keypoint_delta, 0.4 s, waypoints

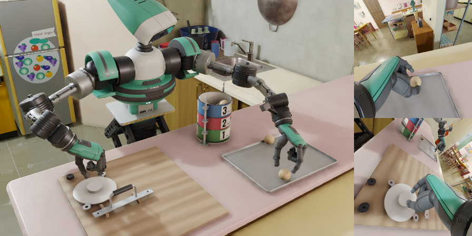R -257 621 861, 0 100 1, 94 -1 33, 12, tips 15 27 125, 15 66 125, 6 43 74, -10 40 66, -22 39 60. L 350 648 931, -26 90 -34, -70 6 71, 28, tips 15 -17 124, 15 -77 125, 6 -43 74, -10 -41 66, -21 -39 59. Base. Camera 701, 0 45 89, 100 1 0

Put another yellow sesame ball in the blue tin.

R500501500496499499505499502t500500500i500500500m500500501r500500500l500500500 L502527500495500503500499495t500500500i500499500m500500500r500500500l500500500 B500500500
